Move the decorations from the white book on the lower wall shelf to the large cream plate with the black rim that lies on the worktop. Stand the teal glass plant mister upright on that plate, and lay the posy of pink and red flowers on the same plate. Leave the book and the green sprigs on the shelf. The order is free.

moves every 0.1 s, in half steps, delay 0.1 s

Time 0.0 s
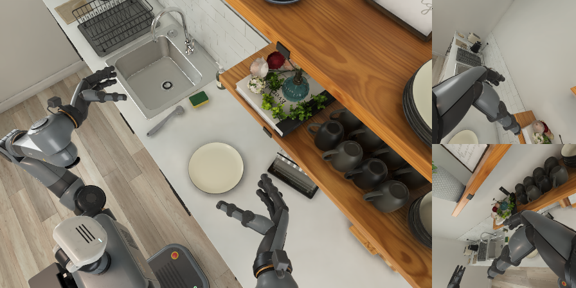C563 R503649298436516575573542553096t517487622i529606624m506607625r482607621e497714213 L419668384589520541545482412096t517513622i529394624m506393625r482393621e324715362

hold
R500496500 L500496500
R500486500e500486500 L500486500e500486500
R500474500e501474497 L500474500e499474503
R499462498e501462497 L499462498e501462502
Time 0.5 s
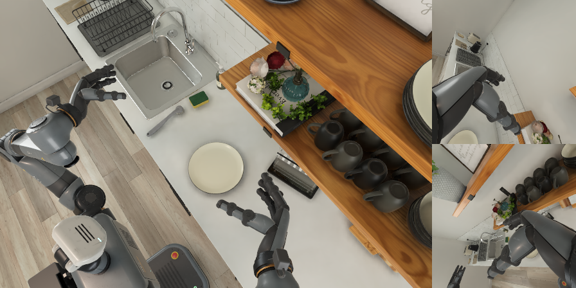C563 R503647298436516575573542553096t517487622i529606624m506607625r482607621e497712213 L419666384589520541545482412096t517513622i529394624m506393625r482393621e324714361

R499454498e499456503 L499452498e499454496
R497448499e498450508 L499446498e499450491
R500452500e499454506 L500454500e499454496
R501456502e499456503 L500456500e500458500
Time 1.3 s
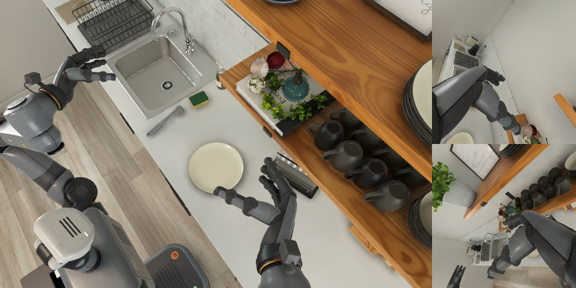C563 R503627298436517575573542553096t517487622i529606624m506607625r482607621e497693214 L419646384589520541545482412096t517513622i529394624m506393625r482393621e324694360

R500462500e499462498 L499462498e501462502
R500464500e501464497 L500466500e499464503
R500462500e501462497 L500464500e499462503
R500460500e500460500 L500458500e500458500
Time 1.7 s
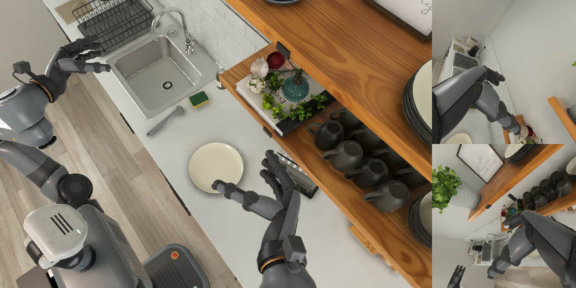C563 R503618298436516575573542553096t517487622i529606624m506607625r482607621e497685214 L419638384589520541545482412096t517513622i529394624m506393625r482393621e324686360

R500464500e501462497 L500462500e501462502
R500474500e500470490 L500472500e500470510
R500486500e502482492 L500486500e500484510
L500496500
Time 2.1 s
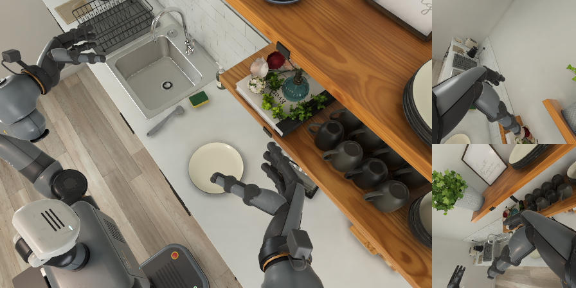C563 R503611298436516575573542553096t517487622i529606624m506607625r482607621e497677213 L419630384589520541545482412096t517513622i529394624m506393625r482393621e324678361

hold
R500498500
hold
hold
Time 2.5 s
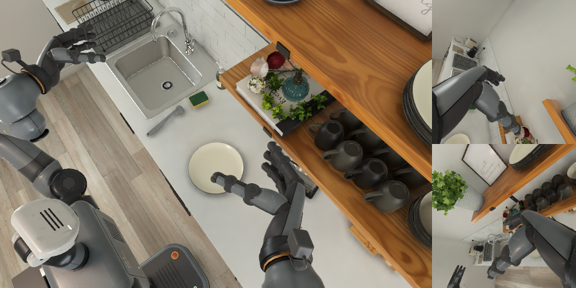C563 R503611298436516575573542553096t517487622i529606624m506607625r482607621e497676213 L419630384589520541545482412096t517513622i529394624m506393625r482393621e324677362

R501504504499500498500
R506510513499500496500
R517522527499500491500
R525538543498502487500
R534552559497502482500
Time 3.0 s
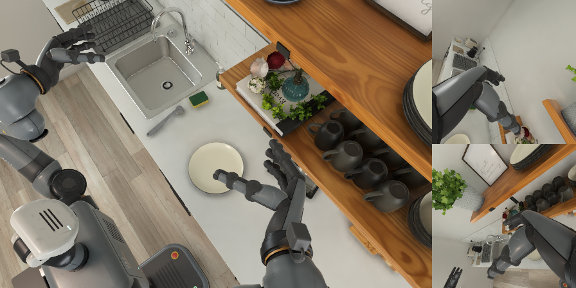C563 R505614301437519575575540553096t517487622i529606624m506607625r482607621e498677214 L419630384589520541545482412096t517513622i529394624m506393625r482393621e324677362

R541560569497502478500
R544564574496502476500
R544564574496504476500
R541564574497504475500
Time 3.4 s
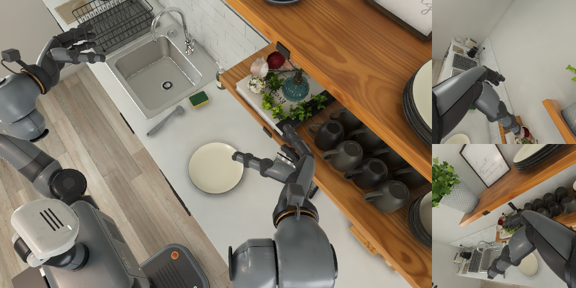C563 R513627315442531575581529551096t517487622i529606623m506607625r482607621e502681218 L419630384589520541545482412096t517513622i529394624m506393625r482393621e324677362

R540564572497502475500e512514524
R541566574496502476500
R541564574497504475500
R541564574497504475500
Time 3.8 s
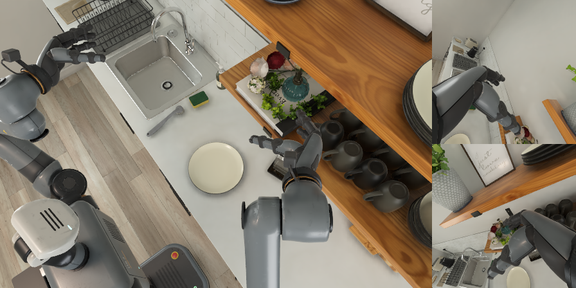C563 R523642332450544575586514549096t517487622i529606623m506607625r482607621e505685224 L419630384589520541545482412096t517513622i529394624m506393625r482393621e324677361

R541566574496504476500
R544566574496504476500
R542566575497504475500
R541564574497504475500e506516544
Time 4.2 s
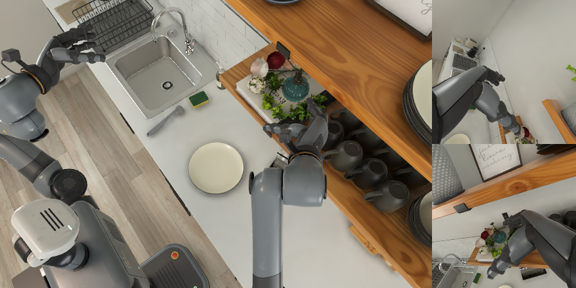C563 R533657348461554574588499547096t517487622i529606623m506607625r482607621e507690232 L419630384589520541545482412096t517513622i529394624m506393625r482393621e324677361

R540564572497504475500e504514544
R540564572497504475500e501516548
R541566574497502475500
R541564574497502475500
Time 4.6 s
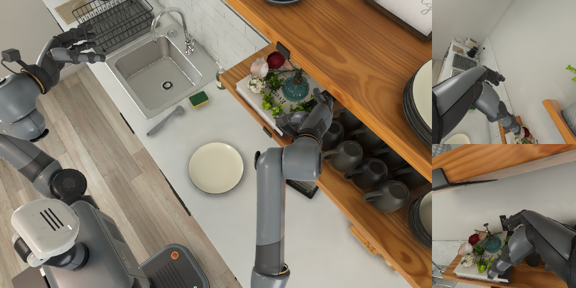C563 R542672365474563573588483545096t517487622i529606623m506607625r482607621e508693243 L419630384589520541545482412096t517513622i529394624m506393625r482393621e324677362

R544566574497504478500
R535558571498504480500
R522546567499504484500
R512530555
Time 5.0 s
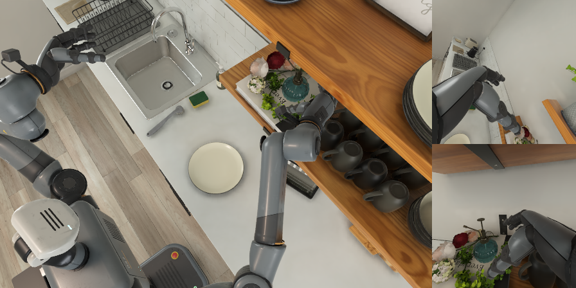C563 R551686381487568572584469545096t517487622i529606623m506607625r482607621e506698257 L419630384589520541545482412096t517513622i529394624m506393625r482393621e324677361

R503516537501502497500
R500504517
hold
R499498498502500499500
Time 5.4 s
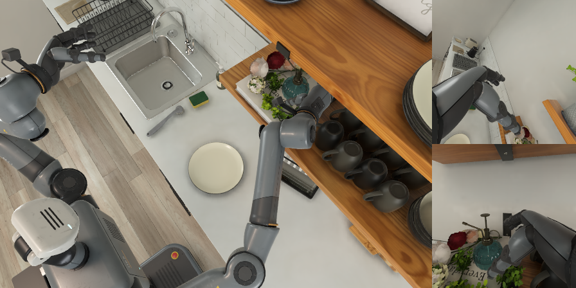C563 R553691390490569571583466544096t517487622i529606623m506607625r482607621e503699266 L419630385589520541545482412096t517513622i529394624m506393625r482393621e324677361

hold
R502500499
R501502504
R498508511498502504500
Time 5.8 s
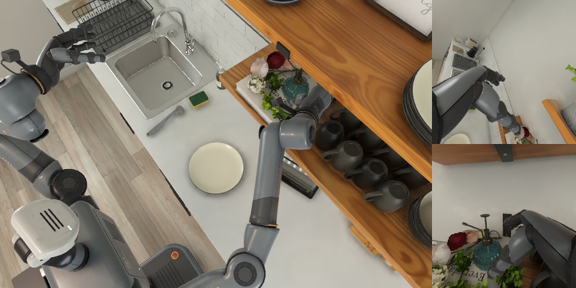C563 R553691390490569572583466544096t517487622i529606623m506607625r482607621e503700266 L419630384589520541545482412096t517513622i529394624m506393625r482393621e324677361

R495518521496502505500
R493528529495504506500
R492536535495504506500
R493536536496502505500
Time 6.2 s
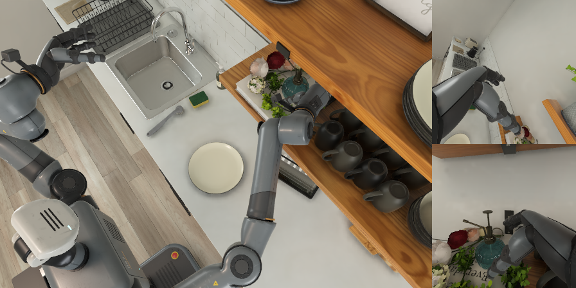C563 R552695394489570570585470543096t517487622i529606623m506607625r482607621e501700271 L419630384589520541545482412096t517513622i529394624m506393625r482393621e324677361

R494534533
R495528528
R496522519
R497514514
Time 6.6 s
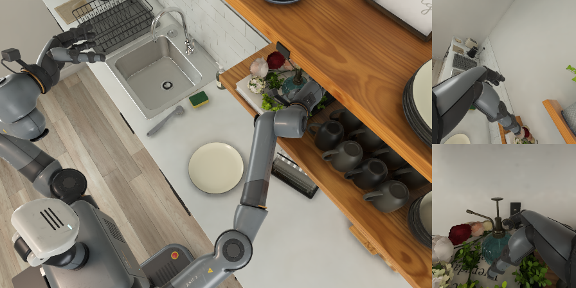C563 R551703401488571569586473543096t517487622i529606623m506607625r482607621e496702279 L419630384589520541545482412096t517513622i529394624m506393625r482393621e324677361

R498508508
hold
hold
R499500498
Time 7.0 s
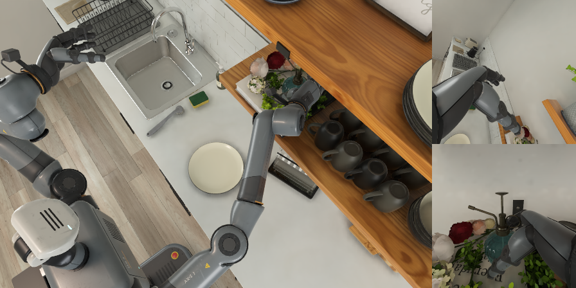C563 R550705404488571569586472543096t517487622i529606623m506607625r482607621e494702282 L419630384589520541545482412096t517513622i529394624m506393625r482393621e324677361

R497504499t500504501i500496501m500495500r500495500
R494508502
Rm500495500r500495500e503498498
Rt500506501m500495500r500495500
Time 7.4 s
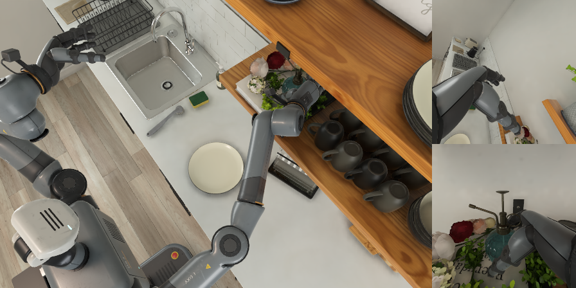C563 R550706404488571569586472543096t517490623i529603624m506603625r482603621e495703281 L419630384589520541545482412096t517513622i529394624m506393625r482393621e324677361

Rt500508501m500495500r500495500
Rm500495500r500495500
Rt500505500m500495500r500495500
Rt500499500m500495500r500495500
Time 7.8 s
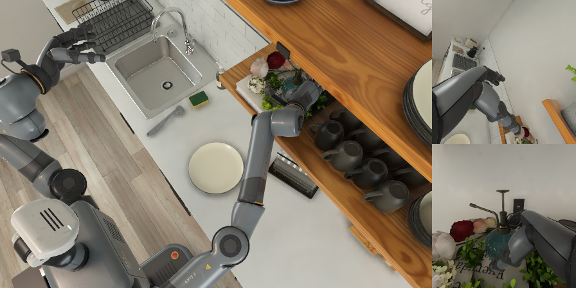C563 R549706404488571569586472543086t517497624i529602624m506598625r483597621e495702281 L419630384589520541545482412096t517513622i529394624m506393625r482393621e324677362

Rm500495500r500495500
Rm500495500r500495500
Rm500495500r500495500
Rt500510501i500494501m500498500r500501500
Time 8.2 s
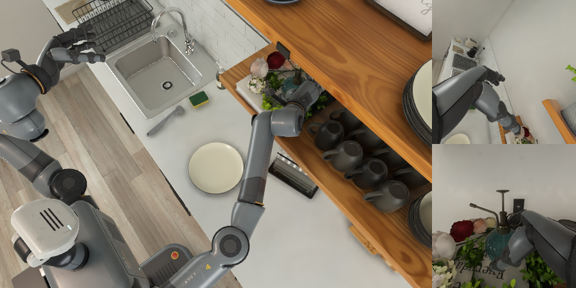C563 R549706404488571569586473543085t517496624i529602624m506593625r483591621e495702281 L419630384589520541545482412096t517513622i529394624m506393625r482393621e324677362

Rt500520502i499488503m500496500r500502500
Rt501529501i499484503m500493500
Rt501526500i499489502m500490499
Ri500494500m500488499
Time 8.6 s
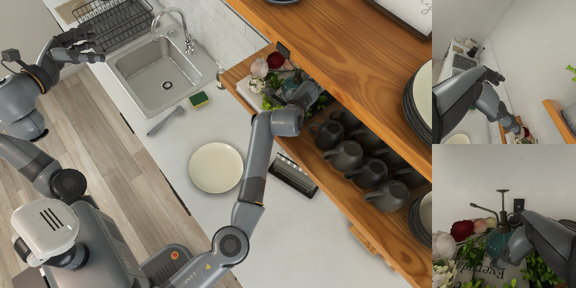C563 R549706404488571569586473543075t517501625i528593627m506594625r483591621e495702281 L419630384589520541545482412096t517513622i529394624m506393625r482393621e324677362

hold
hold
R500500500i500495501
R500498500 Lt500498501i500502501m500503500r500503500
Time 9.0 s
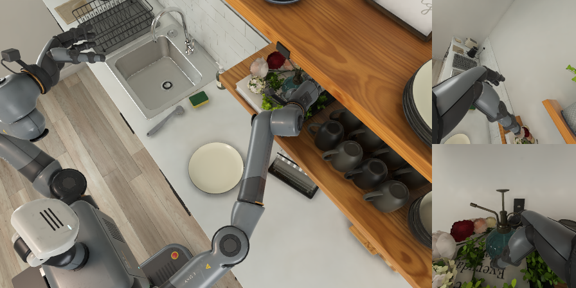C563 R549706404488571569586473543075t517502625i528592626m506593624r483591621e495702281 L419630384589520541545482412096t517513622i529394624m506393625r482393621e324677362

R500488500 Lt500492502i499508501m500508500r501508500
R499476498 Lt500489501i499511501m500512500r501512500
R495456496 Lt500492501i499506500m500510500r501510500
R490442492 Lt500495500i500504500m500505500r500505500
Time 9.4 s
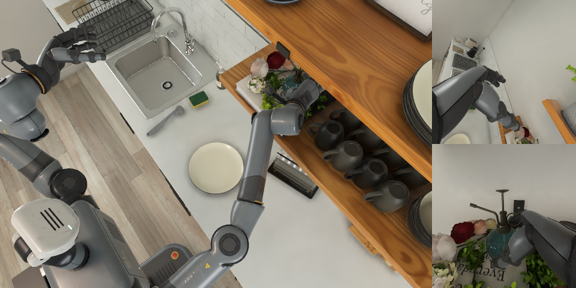C563 R549704404488571569586473543075t516502625i528593627m506594624r483591621e494701281 L419630384589520541545482412088t517506624i528402625m506400625r483401621e324677362

R471438479 Lt500497500i500502500m500501500r500502500
R450446464e540482438 Lt500491501i500506501m500502500
R435462452500502500500 Lt500498500i500501500m500501500
R424478446500504500500 Lt500501500
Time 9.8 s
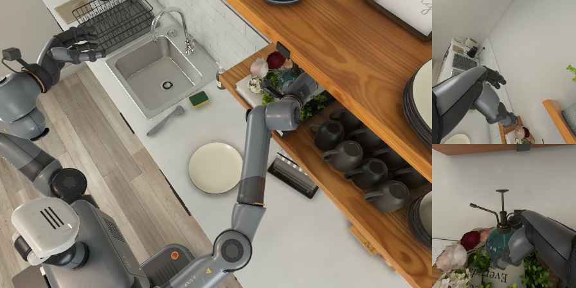C563 R543692400488571569586472543075t516502625i528593627m506594624r483591621e498697275 L419631385589520541545482412077t517499624i528406625m506405625r483406621e324677362

R414490446500504500500
R407498447500504500500
R404502450498506501500e518498449
R403504451498506501500e512494455
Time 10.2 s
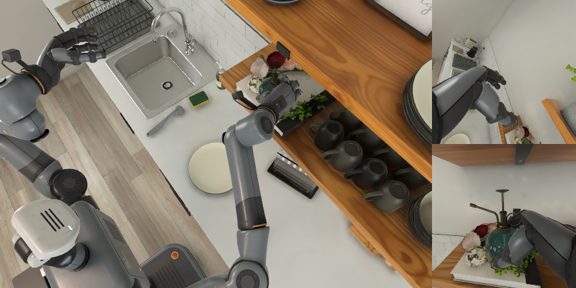C563 R525689389491571570587472540075t516502624i528593627m506594624r483591621e505698260 L420630384589520541545482412077t517500624i528406625m506406625r483406621e324677362

R404510452498504501500e509498464
R409522453498504501500e508504473 L499500498
R430550466e507518483 L505508504499500503500
R453582481499502498500e509538489 L512518511501502504500
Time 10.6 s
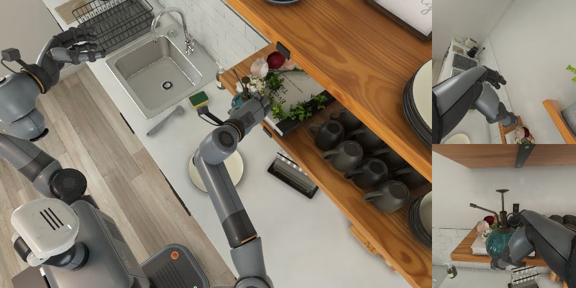C563 R505692378494571570589472536075t516502624i528593627m506594624r483591621e508697252 L419630384589520541545482412077t517500624i528406625m506406625r483406621e324677362

R476600497e508546494 L524536525498504508500
R490606510e506552501 L536552538497506514500
R495608513e504550502 L543566548500506517500
R494606512e501552502 L546576553499508520500e495504496
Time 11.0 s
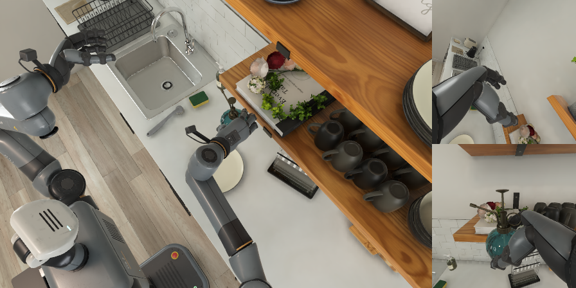C563 R498712376495571570589472535075t516502624i528593627m506594624r483591621e509707251 L424638389588527538543485411077t517500624i528406625m506406625r483406621e325680366

R492602506e498554504 L545578551499508520500e501504504
R492602503t503524500i501495501m499487500e496556505 L545576547498508518500
R492604506e493558507 L552574547498508518500
R493604507e490558510 L560572548499508520500
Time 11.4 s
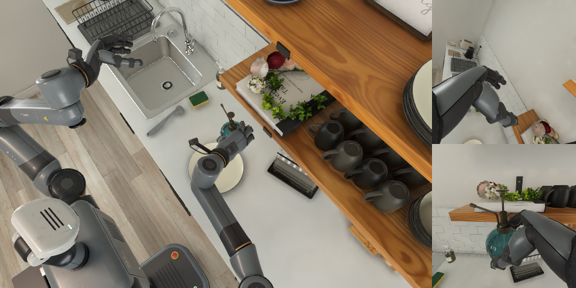C563 R497735379495571570589472535075t516502625i528593627m506594624r483591621e509719252 L434656400586540533540490409077t517500624i528406625m506406625r483406621e325681367

R494604509500502500500e488554508 L570570549499508520500
R494604509e485554510 L577564544499506516500
R492604506500504500500e482554510 L585554538499506513500
R491602504e481552511 L592546531499506513500
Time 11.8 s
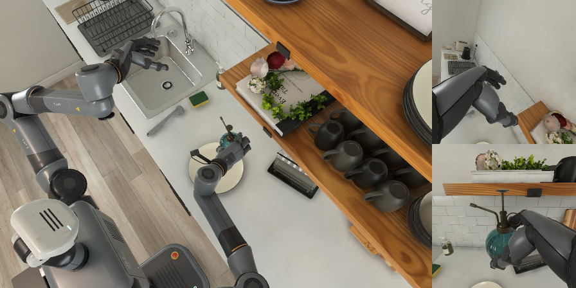C563 R495759381496571570590472534075t517502625i528593627m506593625r483591621e506731253 L449671410581552527535495407077t517500624i528406625m506406625r483406621e340688383

R488602501501502502500e478554510 L599536519501504512500
R489600498501504502500i501495501m499488500e474554511 L602528510501504509500
R487600499500504500500i501495501m499488500e470552513 L605520505500504507500
R488600501500504500500i501495501m499488500e469550514 L604516503499502506500
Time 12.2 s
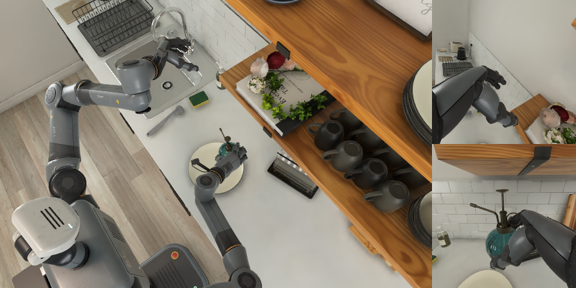C563 R493782382497571570591473532075t517502625i528593627m506594625r483591621e501744256 L471681416576560524532497405077t517500624i528406625m506406625r483406621e366700396

R488602504500504500500i501495501m499487500e465550517 L604514506501502504500
R488600504i501495501m499487500e462546519 L605514507501502504500
R488598504500502500500i501495500m499488499e457548518 L606512509501502504500
R487598502500504500500i501495500m499488499e446558513 L605512507499502503500
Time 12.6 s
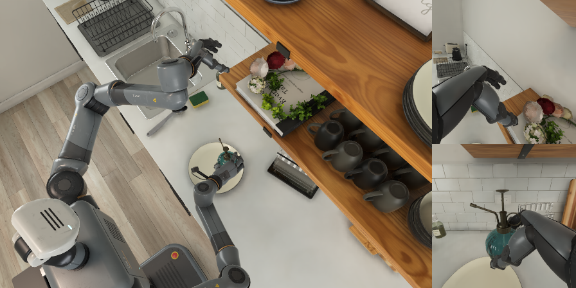C563 R490805383499571570592472529075t517502625i528594627m506593625r483591621e493754260 L494685418573564523531499405077t517500624i528406625m506406625r483406621e390701395

R486592500i501495500m499488499e442556511 L600512514499502503500
R483584500i501496501m499487500e439552511 L592510524
R484576501i501496501m499487500 L579508533
R486568500i501495501m499487500 L563508539499502498500
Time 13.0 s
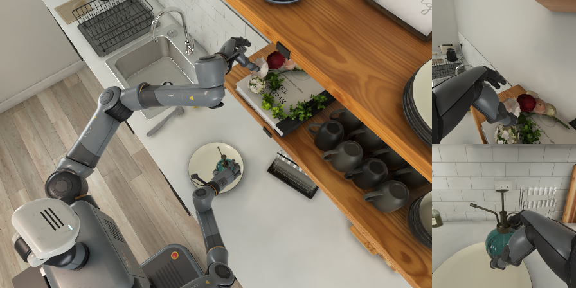C563 R488826384500572570592473528075t517502625i528593626m506594625r483591621e481766263 L517688421571567522529500404077t517500624i528406625m506406625r483406621e410699387

R488546501i501495501m499487500 L543506534
R490528500i501495501m499487500 L525502522
Ri501495500m499487499 L510500510
R501500497i501495500m499487499
